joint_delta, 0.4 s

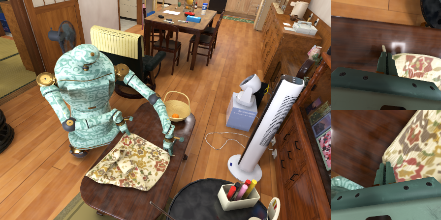R joints 84 -9 -94 87 68 -81 38, 446 209 496, 9 40 -91, 99 -12 5, 4. L joints 82 40 -51 58 78 -88 -106, 736 428 496, 20 10 -97, 61 -79 4, 3. Torso joints 12. Camera 1501 -81 1598, -69 38 -62, 42 90 9

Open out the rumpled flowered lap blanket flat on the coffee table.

R562480537511610394570496 L525527528528567441518497
